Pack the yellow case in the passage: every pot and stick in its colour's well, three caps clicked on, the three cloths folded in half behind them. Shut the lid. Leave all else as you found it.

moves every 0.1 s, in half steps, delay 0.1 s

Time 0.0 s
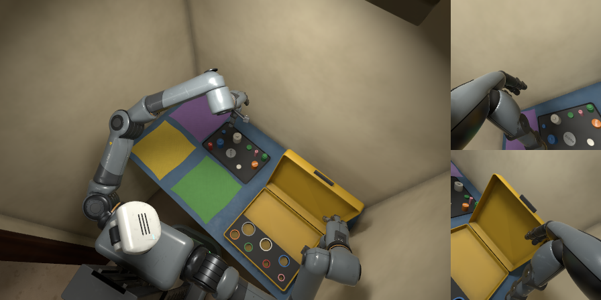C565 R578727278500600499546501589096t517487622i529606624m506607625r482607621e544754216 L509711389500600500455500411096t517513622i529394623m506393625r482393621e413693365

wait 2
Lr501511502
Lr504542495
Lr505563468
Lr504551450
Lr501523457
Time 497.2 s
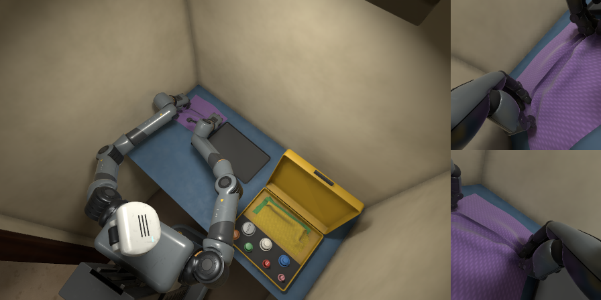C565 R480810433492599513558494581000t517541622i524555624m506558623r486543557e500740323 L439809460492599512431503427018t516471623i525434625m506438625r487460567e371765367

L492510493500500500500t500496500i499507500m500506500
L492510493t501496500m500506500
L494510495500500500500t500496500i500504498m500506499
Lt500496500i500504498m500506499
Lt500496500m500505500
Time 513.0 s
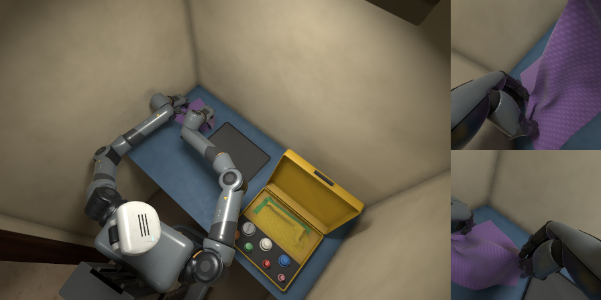C565 R471787430492599513558494581000t517541622i524555624m506558623r486543557e504728324 L436809459492599513431504428039t517481623i526426625m506426625r487460566e367765366

L507498495500500500500
L505500497
L505500497
hold
L501500498
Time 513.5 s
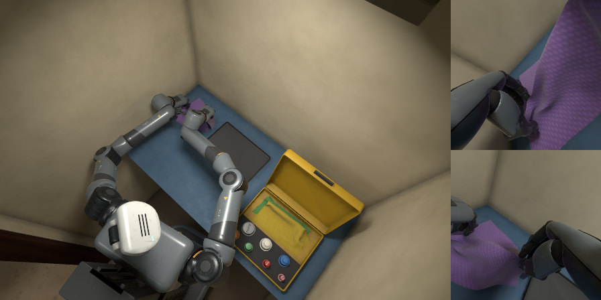C565 R471787430492599513558494581000t517541622i524555624m506558623r486543557e504728324 L437808459492599513431504428039t517481623i526426625m506426625r487460566e368766366

hold
hold
L500502500
L500506500
hold
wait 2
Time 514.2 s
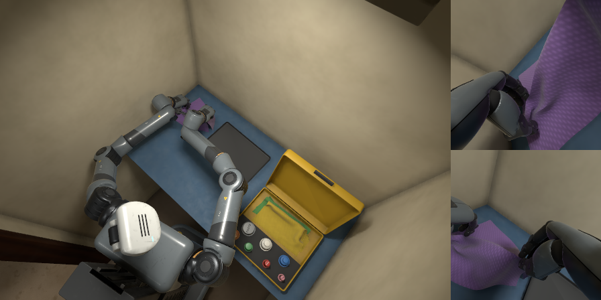C565 R471787430492599513558494581000t517541622i524555624m506558623r486543557e504728324 L437809458492599513431504428039t517481623i526426625m506426625r487460566e368766366

Lt500497500i500504500m500503500
L500502500501500498500t500495500i499506500m500505500
L502504501m500505500
L502504501503500497500t500495500i499506500m500505500
L503504503t500495500i499506500m500505500
Li499506500m500505500
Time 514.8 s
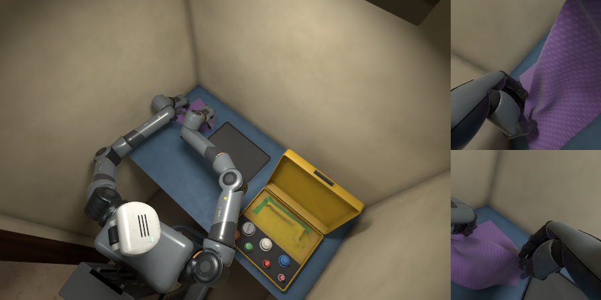C565 R471787430492599513558494581000t517541622i524555624m506558623r486543557e504728324 L438809458494599514431506428030t516480624i525433625m506432625r487460566e368766365

L503504503501502498500t501494500i499506500m500506500
L503506503503502497500t501493500i499506500m500506500
Lt501493500i499507500m500506500
Lt501492499i499507499m500506499
Lt501491499i499507499m500506499
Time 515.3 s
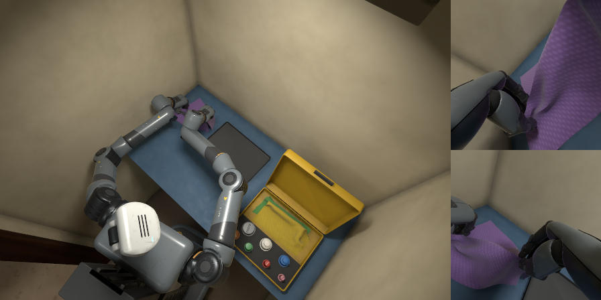C565 R471787430492599513558494581000t517541622i524555624m506558623r486543557e504728324 L438809459495599515431507428017t516476624i524443625m506441625r487460566e368766365

Lt501491499i499506499m500505500
Lt501492500i500505500m500504501
Lt501492499i500505499m500504500
Lt501491499m500506500
Lt501490499
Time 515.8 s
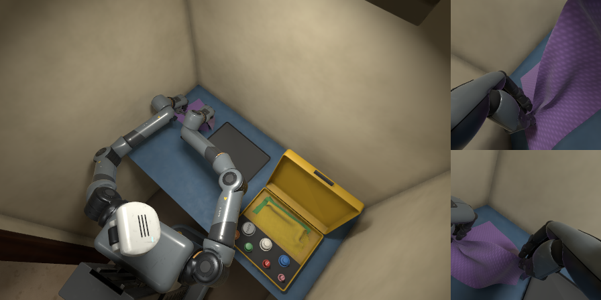C565 R471787430492599513558494581000t517541622i524555624m506558623r486543557e504728324 L438809459495599515431507428004t516471624i524451624m506450625r487460566e368766365

hold
Lt501487497i500503499m500503498
Lt503475491i499510496m500511494r500500498
Lt505463483i499517492m500516490r500500497
Lt505461482i498518491m500516490
Lr500500497
Lr500500497
Li498519491r500500497
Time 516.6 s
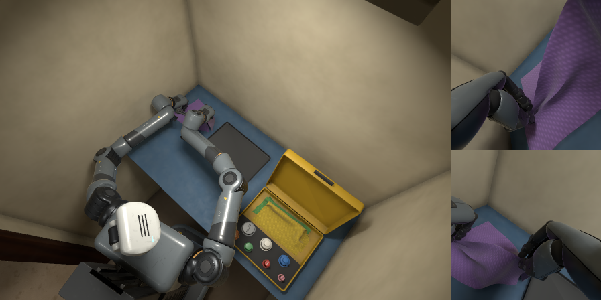C565 R471787430492599513558494581000t517541622i524555624m506558623r486543557e504728324 L438809459495599515431507428000t516467624i524451624m506454624r487460563e368766365

Lr500500497
L500504500
L500502500t506460481r500499497
R501500498 L500498500499500502500
L500494500
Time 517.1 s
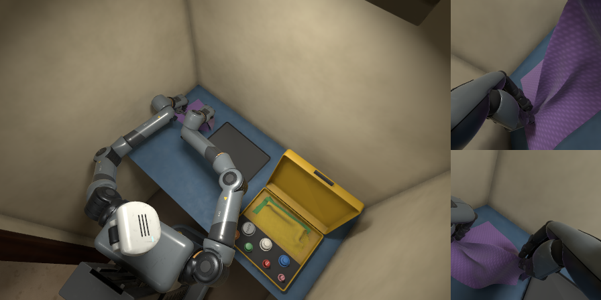C565 R471787430492599513558494581000t517541622i524555624m506558623r486543557e504728324 L438809459495599515431507428000t516467624i524452624m506454624r487459559e368766365

R503500497 L500488500499498502500t506461482r500499499
R501500496 L500484500t504468487i499514494m500512493r500499499
R501500496 L500482500499500502500t503475492i499510496m500508496r500499498
R501500496 L498482499t503478493i499509496m500507496r500499499e495486506
R502500494 L498480499
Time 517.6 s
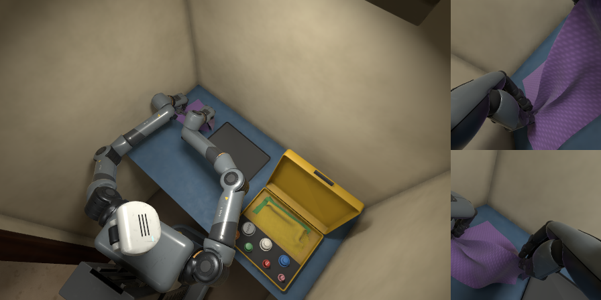C565 R472787430492599513558494581000t517541622i524555624m506558623r486543557e505727323 L438806459493599514431505428000t516468625i524452624m506453624r486458556e368765366

R502500494498500499500 L501480498
L501480498497500500500
R503500497 L500482500
R504500495 L500482500
R504500495499500502500 L500482500
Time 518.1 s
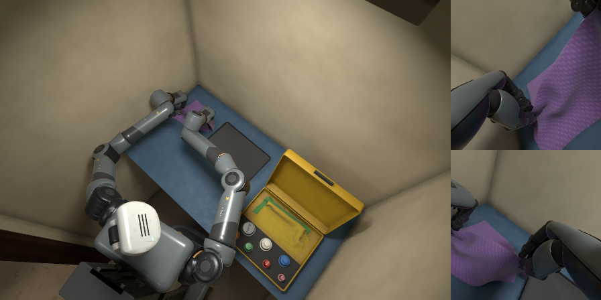C565 R472788428492599512558494581000t517541622i524555624m506558623r486543557e507727323 L438801459493599512431504428000t516468625i523453624m506453625r486457556e367762367

R501498496 L498480499
R501500496498500499500 L498480499
R501500496498500499500 L500482500
R501500496 L500482500
R502498494 L501482498
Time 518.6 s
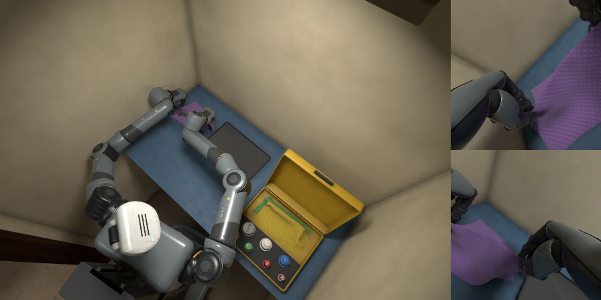C565 R473788427492599511558495581000t517541622i524555624m506558623r486543557e508727323 L438796459493599512431504428000t516468625i523453624m506453625r486457556e367760368

L501480498497500500500
R503500497 L500480500
R503500497 L500480500
R502500494 L498482499
R502500494497500500500 L498482499
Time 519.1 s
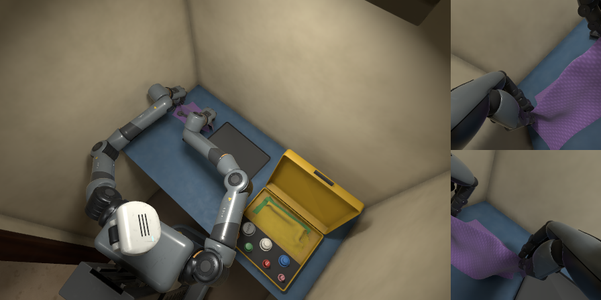C565 R473787426492599511558495581000t517541622i524555624m506558623r486543557e509726322 L438791459493599511431503428000t516468625i523453624m506453625r486457556e367758369

R501500496 L500484500
L501488498
L500492500
R501500498 L500494500
L500496500
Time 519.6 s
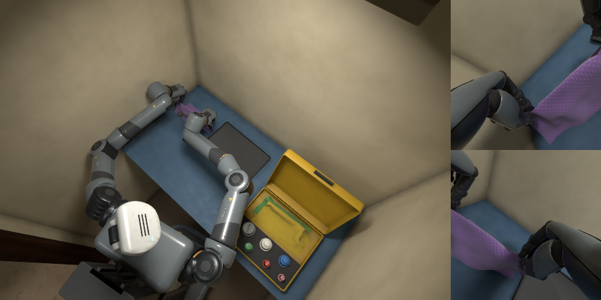C565 R474788426492599510558497581000t517541622i524555624m506558623r486543557e509726322 L438788459493599511431503428000t516468625i523453624m506453625r486457556e367758369

hold
hold
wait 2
R501498498
R500496497
hold
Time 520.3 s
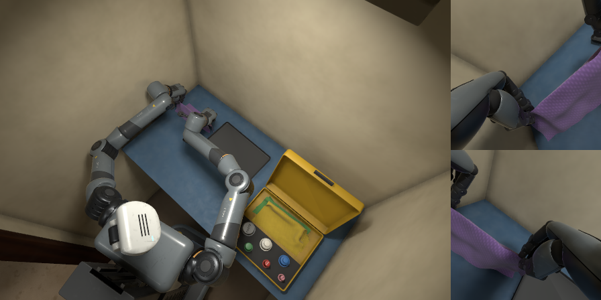C565 R474787425492599510558497581000t517541622i524555624m506558623r486543557e510726322 L438787459493599511431503428000t516468625i523453624m506453625r486457556e367757370

hold
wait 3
R500496500 L501496498
R500488500e499482502 L500486500e499486502
R500474500e500466500 L500472500e499470502
R500458500e500458500 L498460499e500460500
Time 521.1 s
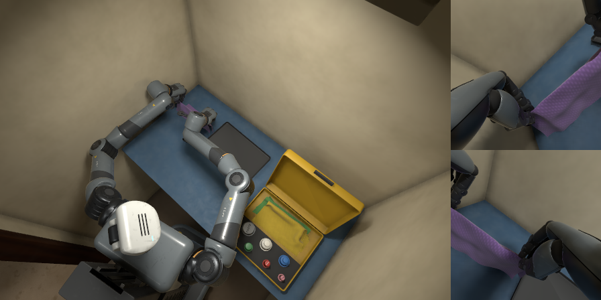C565 R474785425492599510558496581000t517541622i524555624m506558623r486543557e510725322 L438785459493599511431503428000t516468625i523453624m506453625r486457556e367756370

R500450497e501454498 L500450497e500456500
R500448497e501454498 L501448498e502454501
R500450500e501454498 L500450500e502454501
R500454500e500456500 L500454500e500454500
R500456500e500456500 L500456500e500454500
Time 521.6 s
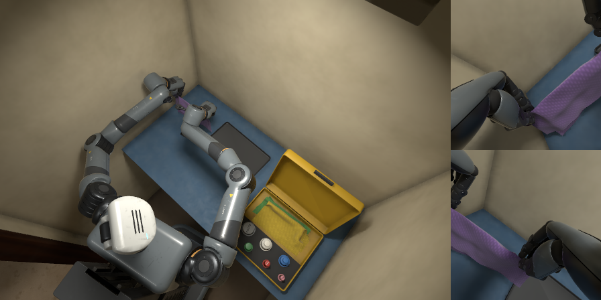C565 R474772425492599510558496581000t517541622i524555624m506558623r486543557e510713322 L438772458493599511431503428000t516468625i523453624m506453625r486457556e367745370

R500456500e500454500 L500454500e500454500
R501454498e500454500 L498454499e500456500
R500454500e500456500 L498456499e500456500
R500456500e500456500 L500456500e500456500
R498458499e500456500 L500456500e502456501
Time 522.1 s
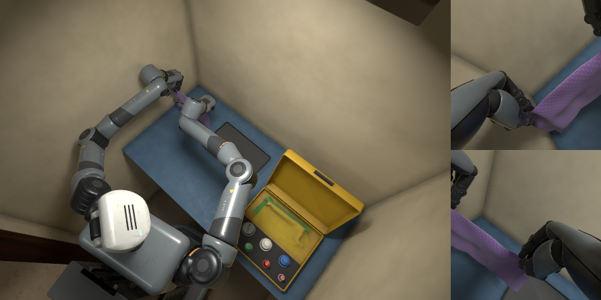C565 R474759425492599510558496581000t517541622i524555624m506558623r486543557e510698322 L438759459493599511431503428000t516468625i523453624m506453625r486457556e367730370

R501460498e500458500 L500460500e500458500
R501468498e500462500 L500468500e498460499
R500482500e500476500 L500482500e501474498
hold
hold
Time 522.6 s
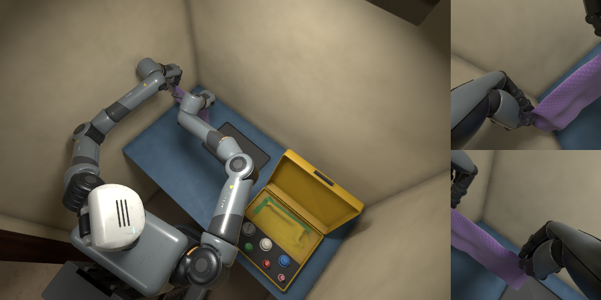C565 R474752425492599510558497581000t517541622i524555624m506558623r486543557e510690322 L438752459493599511431503428000t516468625i523453624m506453625r486457556e367722370

hold
hold
hold
hold
hold
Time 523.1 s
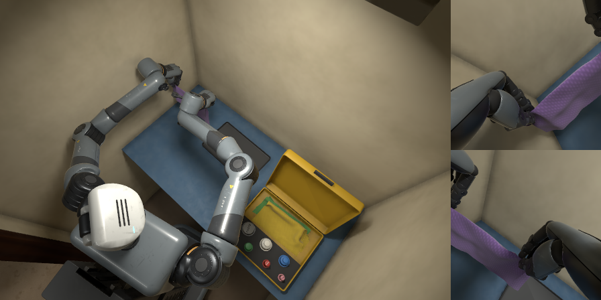C565 R474752425492599510558496581000t517541622i524555624m506558623r486543557e510690322 L438752459493599511431503428000t516468625i523453624m506453625r486457556e367722370

Re504522495
Re505552494
R501500498500500500500e502572491
Re494576492
Re485574490
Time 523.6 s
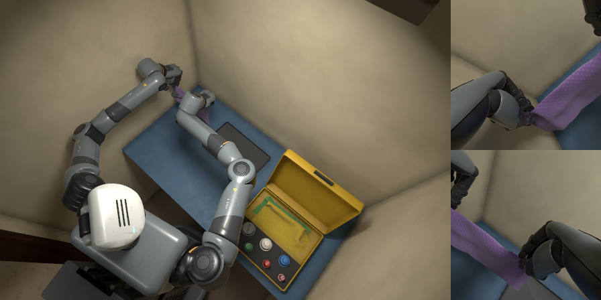C565 R474752425492599510558497581000t517541622i524555624m506558623r486543557e510704321 L438752459493599511431503428000t516468625i523453624m506453625r486457556e367722370

R500500500e475570492
Re468564491
Re461560490
Re457554489
R502502501e451548489
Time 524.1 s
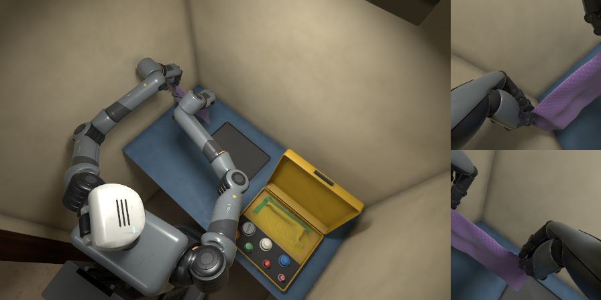C565 R473752425492599510558497581000t517541622i524555624m506557623r486543557e503717319 L438752459493599511431503428000t516468625i523453624m506453625r486457556e367722370

Re448540489
R501502498e457530491
Re478516494
hold
hold
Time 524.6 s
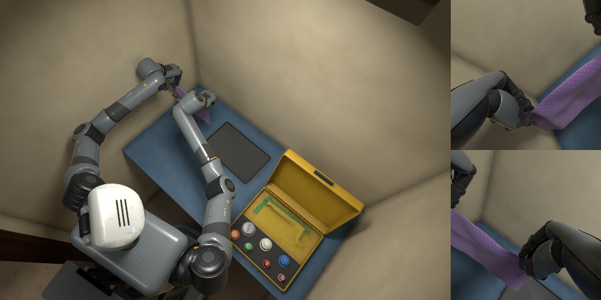C565 R474752425492599510558497581000t517541622i524555624m506558623r486543557e493727317 L438752459493599511431503428000t516468625i523453624m506453625r486457556e367722370

hold
hold
Rt505529485m500489495
hold
hold
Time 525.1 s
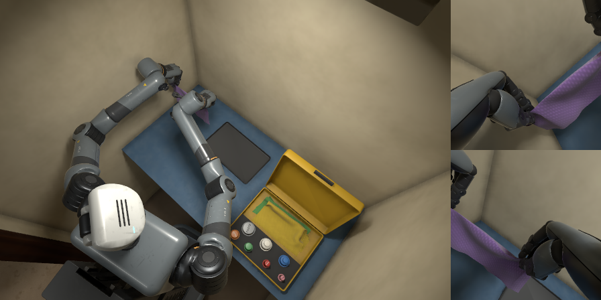C565 R474752425492599510558497581000t517541622i524555624m506556622r486543557e493727317 L438752459493599511431503428000t516468625i523453624m506453625r486457556e367722370

hold
hold
hold
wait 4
R501500496 L502500494
R505502491e514504496 L504502490
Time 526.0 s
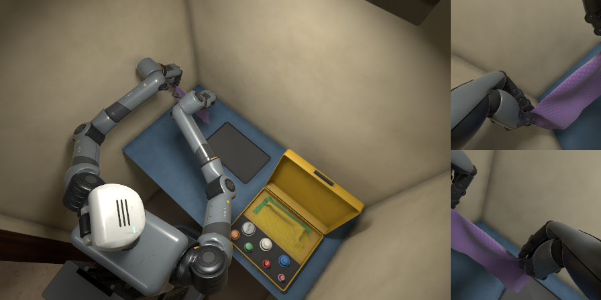C565 R474752425492599510558497581000t517541622i524555624m506556622r486543557e493727316 L438752459493599511431503428000t516468625i523453624m506453625r486457556e367723370

R508504485e524508491 L508504485498500499500
R511506478e528512490 L513504479
R517508472498500499500e536514486 L517508472497500500500
R519508466e544512483 L516510466497500500500
R522512460497498500500e551512478 L520510459496502499500
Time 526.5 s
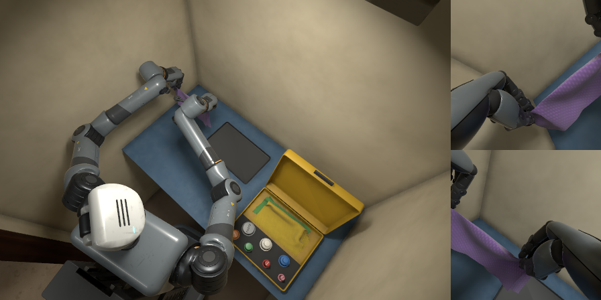C565 R477754420493599510558496581000t517541622i524555624m506556622r486543557e502730313 L441754453493599510431502428000t516468625i523453624m506453625r486457556e365724368

R524512455496498499500e555510474 L524512455
R525514450496498499500e555512471 L527514452497502497500
R526514449496498499500e547518467 L528514450497502497500
R528514450e537524464 L528514450496500499500t503474491i499510496m500510495r500500501
R529514451496500499500e533524462 L529514449496500499500t503477493i499508497m500508496
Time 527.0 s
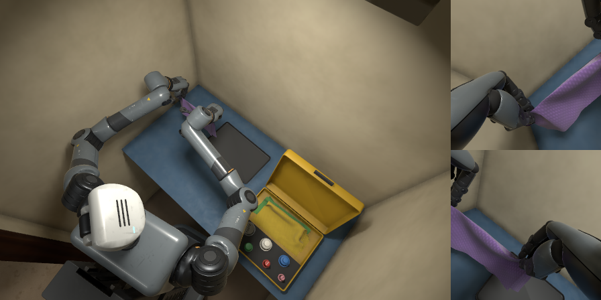C565 R483757407494600507557498582000t517541622i524555624m506556622r486543557e515735304 L448757441495600507430502429000t516468625i523453624m506453625r486457556e364729365

R531512450496500499500 L531512450496502499500t503474491i499510496m500510494
R532510451496498499500 L532510451496502499500t504471489i499512495m500511493
R532510451 L534508450496502499500t503478492i499509496m500508495r500500499
R535508451 L534508450
R535506451498500499500 L535506451497502497500
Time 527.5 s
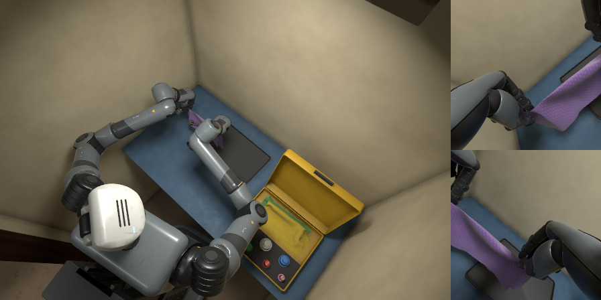C565 R491760395494600505556499583000t517541622i524555624m506556622r486543557e521740296 L455760429496600504429500429000t516467625i524452624m506453625r486457556e365732364

R537506452 L535506454
R537506452497500497500 L537504452r500500501
R537506452e528504456 L538504454498502499500
R538504454e530502454 L538502454t503475492m500508495
R540502455498500499500 L538502454497502497500t503477493
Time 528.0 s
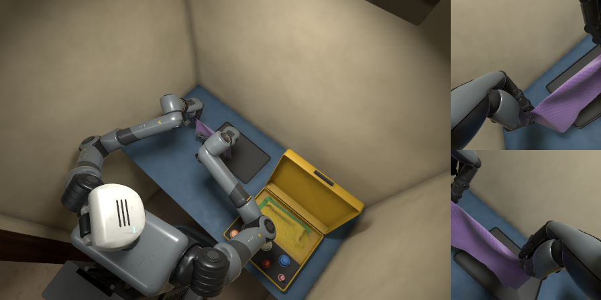C565 R501762381496600504556499583000t517541622i524555624m506556622r486543557e531743280 L466762414498600502428500430000t516468625i523453624m506453625r486457557e369736362

R540502455 L538500454m500508496
R537502455498500499500 L540502455498502499500
R540502455 L538502456
R540502455498500499500 L540502455498502499500
R540502455 L541500453
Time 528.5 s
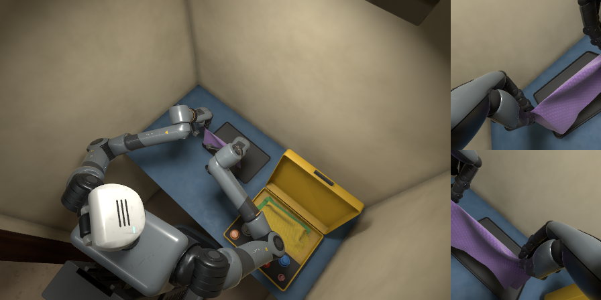C565 R511763370496600503556499583000t517541622i524555624m506556622r486543557e535744270 L475762404499600501428500431000t516468625i523453624m506453625r486457557e374739362

R540502455498500499500e522490448 L540500455498500499500
R540502455 L538500456498502499500
R541500456498500499500 L538500456
R538500456498502499500 L540500455e531502501
R538500459 L538500459
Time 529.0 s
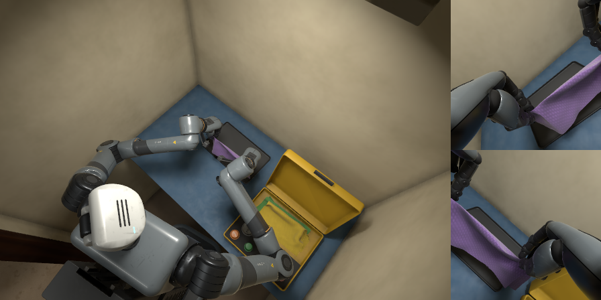C565 R521763358497600503556500583000t517541622i524555624m506556622r486543557e540742255 L486763391500600500427500432000t516468625i523453624m506453625r486457557e383742361

R524502473498500499500 L524500476t503474491i499509496m500510494
L508500491t503475491m500509494r500500499
R500500500 Lt502477493i499508497m500508495
hold
hold
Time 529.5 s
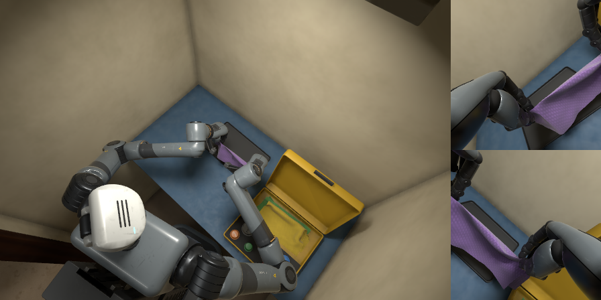C565 R527763352498600502556500583000t517541622i524555624m506556622r486543557e541741248 L492763386500600500427500432000t516467625i524451624m506453625r486457556e387742361

hold
R500500500
R500500500 Lr500500501
R511500488 L511500488
R529500470 L529500470500502500500
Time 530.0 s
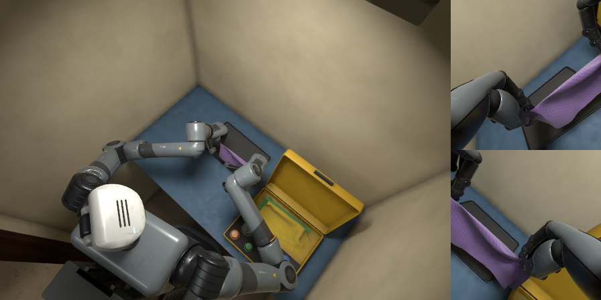C565 R527763352498600502557500582000t517541622i524555624m506556622r486543557e541741248 L492763386500600500427500432000t516467625i524451625m506453625r486457556e387742361

R541500456498502499500 L541498456
R542500455 L545498455
R542500455 L542500455
R541498456500500497500 L540500458498502499500
R540500458e502472443 L540498458
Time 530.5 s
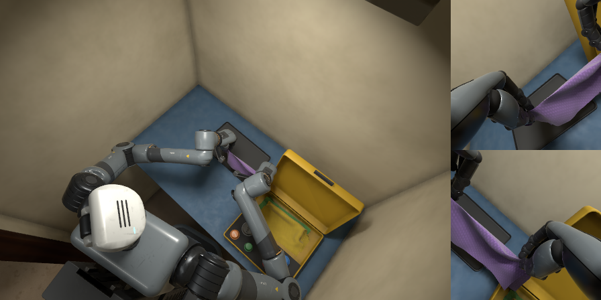C565 R538763341498600501557500582000t517541622i524555624m506556622r486543557e542736232 L503763374500600500426500433000t516467625i524451625m506453625r486457557e399743359

R540500458 L541500456
R540500455 L540500455
R539500452498502499500 L538500454501502498500
R538502454 L538500454
R535502454 L537500452500502500500
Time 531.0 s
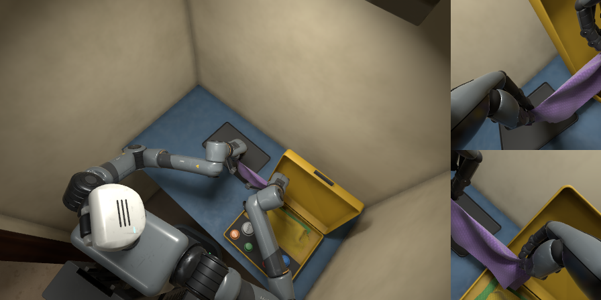C565 R548763329500600501558499582000t517541622i524555624m506556622r486543557e540729217 L513763362500600500425500434000t516466625i524451625m506453625r486457557e410744356

R534502452498500499500 L535500451e538490493
R535502451 L535502451e534478506
R535504451 L532502451t503478492e536476505
R532504451500502500500 L531502450t503475490i499512495m500510494e535488491
R531504447 L531502447t503478492i499510495m500508495r500500499e537494482
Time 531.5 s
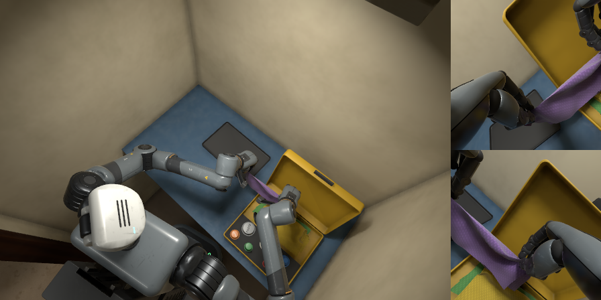C565 R557764317500600501558500582000t517541622i524555624m506556622r486543557e536726207 L522763351500600500425500434000t516466625i524451625m506453625r486457557e418740355

R531502447 L529504449500502500500t502479493i499510496
R529504449 L529504449m500508496
R528504447498502499500 L528502447
R528504447 L528504447
R528504447 L528504447
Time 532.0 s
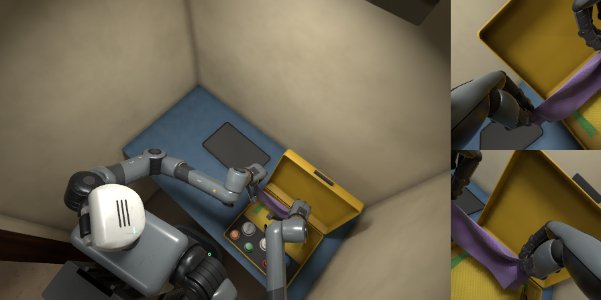C565 R565765303500600501559500581000t517541622i524555624m506556622r486543557e527723196 L530764337500600500424500435000t516466625i524451625m506453625r486457556e428739350

R526504449 L528502447498502499500e533486481
R527504452 L526502449t503479492m500508495r500500501e534474492
R525504456 L523504456t503477492i499511495m500509495e531470498
R522504460 L520504462t503474490i499513494m500510494e530468499
R516502469 L516502469t504472489i499514494m500511493e525472498
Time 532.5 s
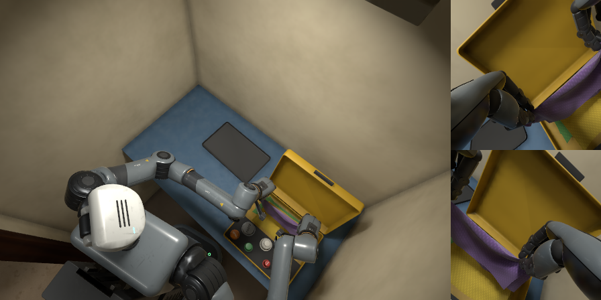C565 R572766290500600500559500581000t517541622i524555624m506556622r486543557e518721189 L537765323500600500424500435000t516465624i524450625m506453625r486457556e437734345

R512502474 L512502474t503475490m500510494e520478496
R510502480 L509500481t504473489m500511493e515482498
R508500488 L505500488t502481493i499511496m500507496r500500499e511484502
R502500494 L502500494t503480493m500508496
R501500498 Lm500507496
